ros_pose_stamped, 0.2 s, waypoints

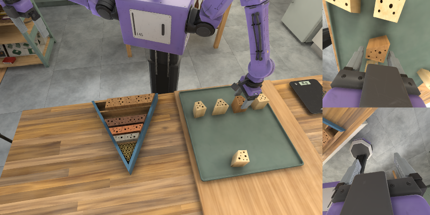R 388 -413 352, 0 0 -100, 0 -100 0, 94. L 276 494 96, 0 0 -100, 88 47 0, 66. Base. Camera 875 287 787, -53 -17 -83, -30 95 0
right_pose: {position: {x: 0.3879, y: -0.4129, z: 0.3517}, orientation: {x: -1.000, y: -0.001, z: -0.001, w: 0.000}}
right_gripper: {position: 0.0940}
left_pose: {position: {x: 0.2765, y: 0.4938, z: 0.0959}, orientation: {x: 0.516, y: 0.856, z: -0.002, w: 0.000}}
left_gripper: {position: 0.0662}
base: {forward: 0.0000, left: 0.0000, turn_left: 0.000}

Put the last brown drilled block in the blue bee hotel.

right_pose: {position: {x: 0.3880, y: -0.4131, z: 0.3517}, orientation: {x: -1.000, y: -0.001, z: -0.001, w: 0.000}}
left_pose: {position: {x: 0.2764, y: 0.4940, z: 0.0967}, orientation: {x: 0.518, y: 0.856, z: -0.001, w: 0.000}}
left_gripper: {position: 0.0170}
base: {forward: 0.0000, left: -0.0001, turn_left: -0.001}
